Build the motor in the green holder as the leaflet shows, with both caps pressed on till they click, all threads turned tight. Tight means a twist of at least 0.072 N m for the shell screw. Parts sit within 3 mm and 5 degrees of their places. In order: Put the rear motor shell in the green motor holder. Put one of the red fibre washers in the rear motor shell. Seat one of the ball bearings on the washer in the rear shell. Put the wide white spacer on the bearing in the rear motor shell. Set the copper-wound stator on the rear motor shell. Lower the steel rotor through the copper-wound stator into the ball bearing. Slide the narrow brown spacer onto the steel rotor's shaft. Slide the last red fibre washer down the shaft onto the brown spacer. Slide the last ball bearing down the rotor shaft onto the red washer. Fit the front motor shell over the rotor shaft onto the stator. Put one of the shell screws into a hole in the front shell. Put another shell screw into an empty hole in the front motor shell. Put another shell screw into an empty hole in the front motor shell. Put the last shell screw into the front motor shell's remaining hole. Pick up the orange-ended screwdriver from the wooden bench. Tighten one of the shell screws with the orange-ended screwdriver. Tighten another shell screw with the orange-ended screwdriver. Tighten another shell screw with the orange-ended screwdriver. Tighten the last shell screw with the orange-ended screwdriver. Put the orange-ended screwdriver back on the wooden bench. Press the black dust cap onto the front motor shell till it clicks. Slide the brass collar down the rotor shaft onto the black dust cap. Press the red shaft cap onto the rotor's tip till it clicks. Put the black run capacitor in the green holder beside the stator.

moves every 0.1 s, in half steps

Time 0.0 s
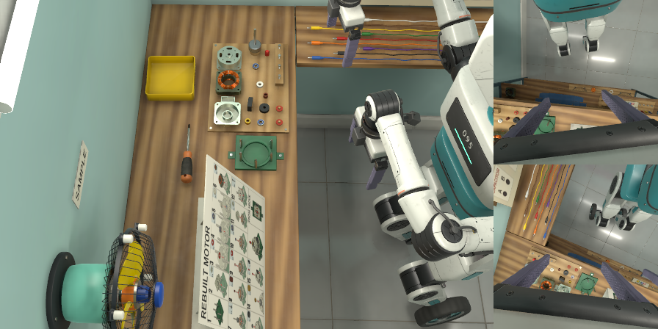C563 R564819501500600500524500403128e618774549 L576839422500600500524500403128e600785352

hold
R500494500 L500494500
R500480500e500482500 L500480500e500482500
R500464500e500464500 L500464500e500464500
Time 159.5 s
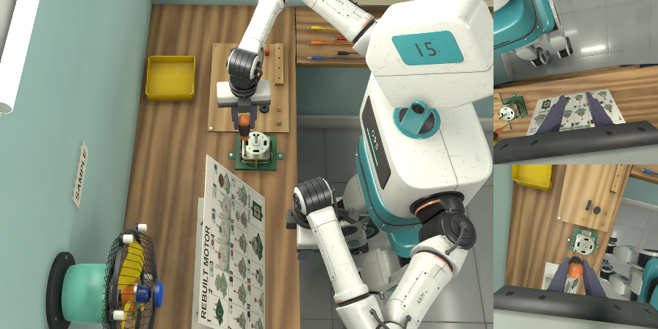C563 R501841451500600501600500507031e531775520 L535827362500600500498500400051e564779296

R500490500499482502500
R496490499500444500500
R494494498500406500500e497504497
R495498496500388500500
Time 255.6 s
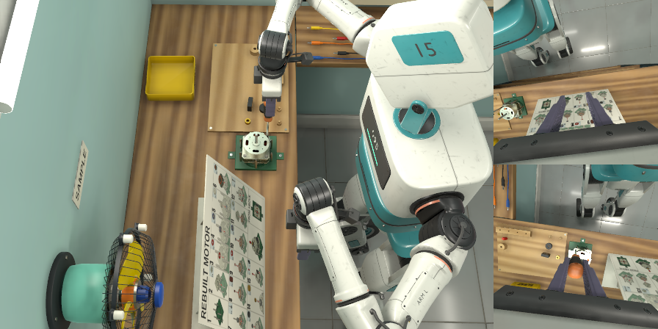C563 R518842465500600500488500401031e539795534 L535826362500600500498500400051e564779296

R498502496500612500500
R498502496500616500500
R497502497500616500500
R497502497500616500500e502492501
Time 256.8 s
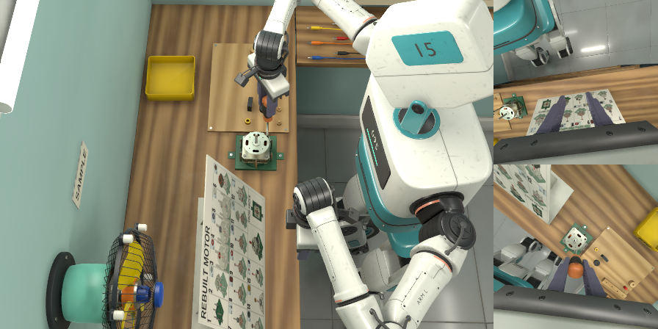C563 R516842465500600500450500587031e540790534 L535827362500600500498500400051e564779296

R499502504500614500500e508492507
R499502504500614500500
R502502504500616500500
R502502504502616501500
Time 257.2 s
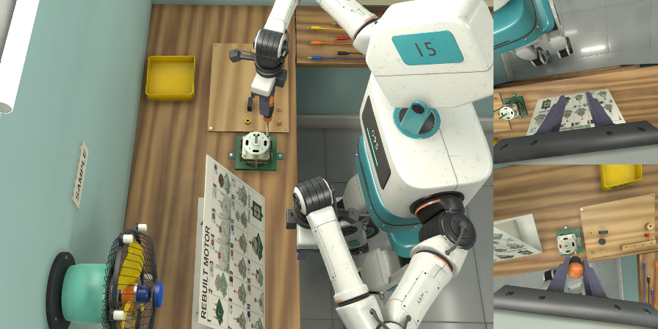C563 R516842466500600500544500590031e541789535 L535827362500600500498500400051e564779296

R503502503500616500500
R503502503500616500500e506490502
R503502503500614500500
R504502501500606500500
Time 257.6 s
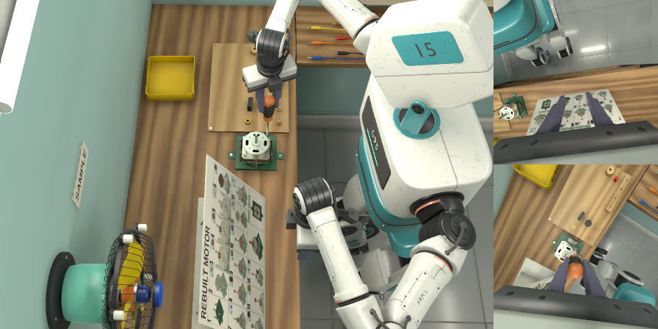C563 R517842467500600500597500526031e542787536 L535827362500600500498500400051e564779296

R502502501500568500500
R500502500
R500502500500504500500
hold
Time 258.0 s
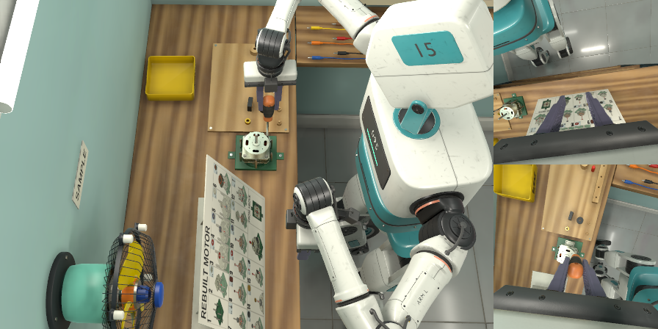C563 R517842467500600500600500505031e542787536 L535826362500600500498500400051e564779296

hold
R500496500500492500500
R500490500500480500500
R497490500500444500500
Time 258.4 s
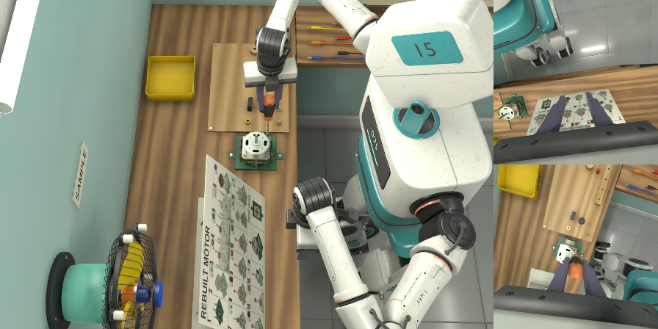C563 R517841467500600500599500517031e542787536 L535827363500600500498500400051e564779296

R496494499500406500500e497500497
R494498498500390500500
R495500496499386502500
R498500496499386502500
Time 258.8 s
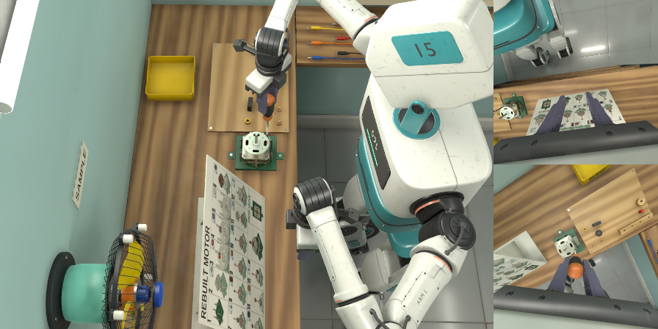C563 R516840466500600500563500578031e541788535 L535826362500600500498500400051e564779296

R498498496500386500500e495500496
R498500496500386500500
R500500494500386500500
R501500496500386500500
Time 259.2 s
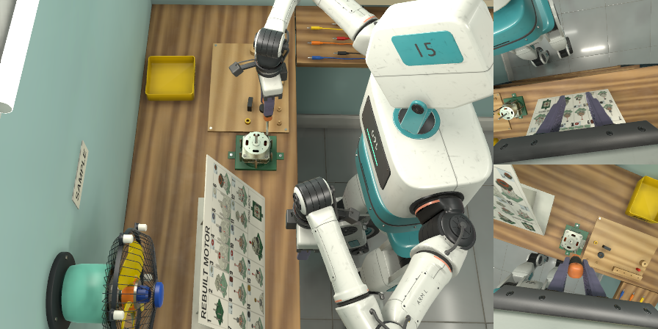C563 R516840465500600500472500596031e540789535 L535826363500600500498500400051e564779296

R501500496500386500500
R503500497500386500500e498500499
R505500497500386500500
R505498497500386500500
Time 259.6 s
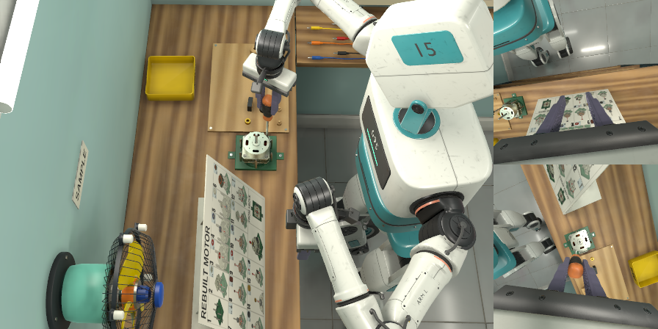C563 R517840464500600500409500542031e540790534 L535826362500600500498500400051e564779296

R504500498500386500500
R504500501500386500500
R504500501501386498500
R504498501500386500500e502500501
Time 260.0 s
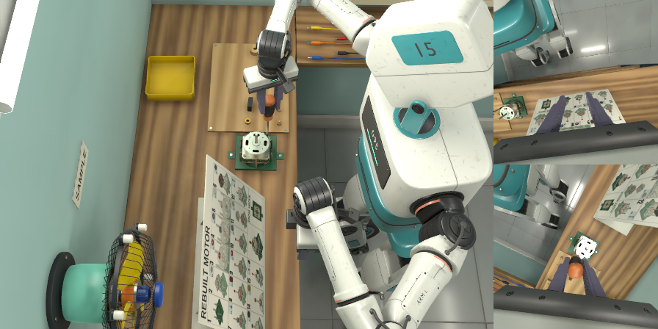C563 R518840464500600500409500458031e539792534 L535826363500600500498500400051e564779296

R503500503500386500500
R505500504500386500500
R503500505501386498500
R502504504501386498500
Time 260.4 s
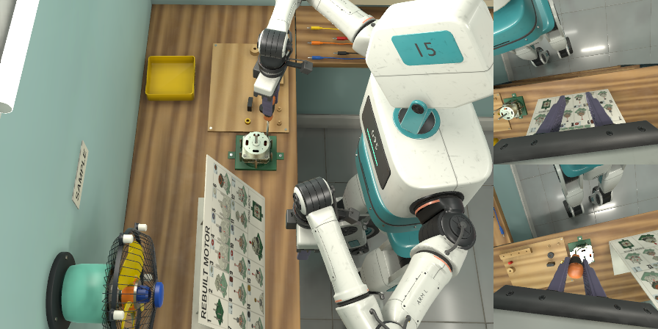C563 R518840465501600500472500404031e539794534 L535826363500600500498500400051e564779296

R500508503500394500500
R500508503500432500500
R499506502500484500500
R500504497500544500500e502494501
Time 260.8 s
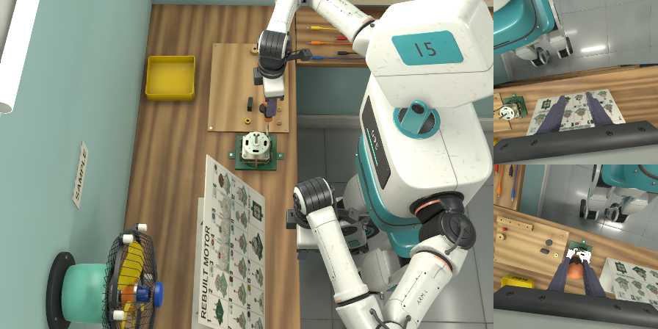C563 R518842465501600500506500400031e539796534 L535826363500600500498500400051e564779296

R500502497500592500500
R498502496500612500500
R498502496500616500500
R498502496500616500500e502490501
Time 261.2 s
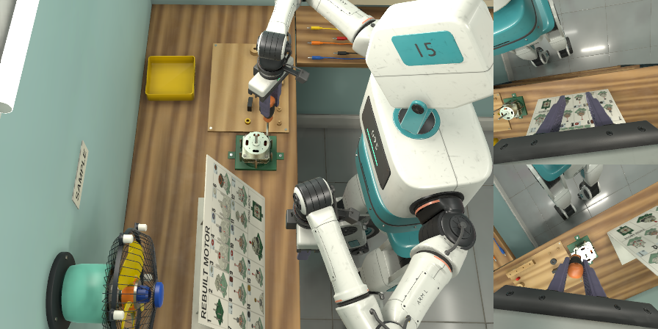C563 R518842465501600500431500428031e539794534 L535827362500600500498500400051e564779296

R497502497500616500500
R496502499500616500500
R496502499500616500500
R496502499500616500500e503490503
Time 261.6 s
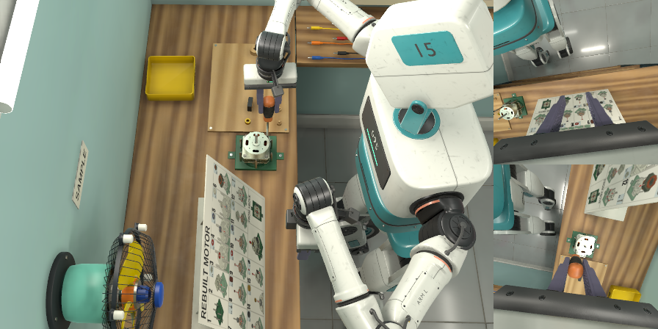C563 R517842464500600500400500507031e539793534 L535826362500600500498500400051e564779296

R496502499500614500500
R496502502500614500500
R496502502500616500500
R497502503500616500500
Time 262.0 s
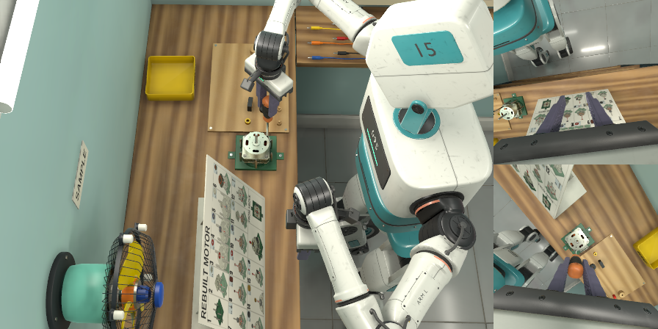C563 R516842465500600500441500581031e539791534 L535827363500600500498500400051e564779296

R497502503500616500500e506492505
R499502504499616502500
R499502504499616502500
R499502504500614500500
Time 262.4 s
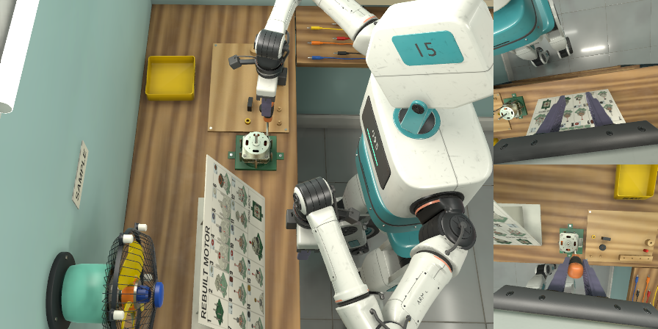C563 R516842466500600500523500597031e541790535 L535826363500600500498500400051e564779296

R500502503500614500500e506492505
R502502504500616500500
R503502503500616500500
R504502501500616500500
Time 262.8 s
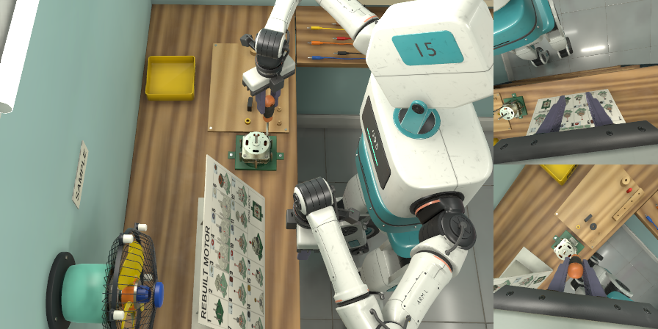C563 R517842466500600500589500545031e542789536 L535826363500600500498500400051e564779296

R504502501500608500500
R503502500500568500500
Re503494503
R500502500
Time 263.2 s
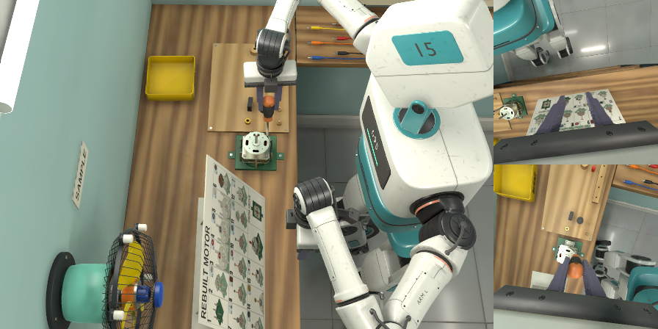C563 R517842467500600500600500505031e542788536 L535826362500600500498500400051e564779296

hold
hold
R500496500500494500500
R500490500500480500500
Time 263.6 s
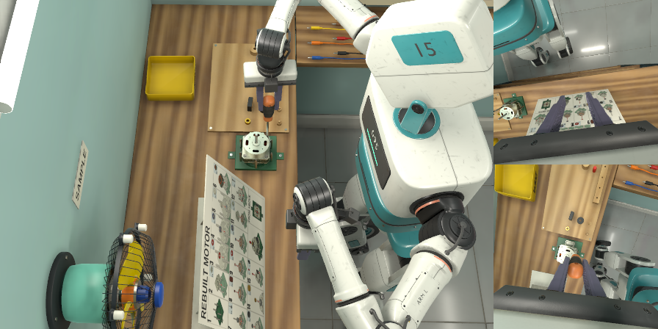C563 R517842467500600500600500509031e542787536 L535827363500600500498500400051e564779296

R497490500500444500500
R496494499499406502500
R496498499499390502500
R497500497500386500500e497502497
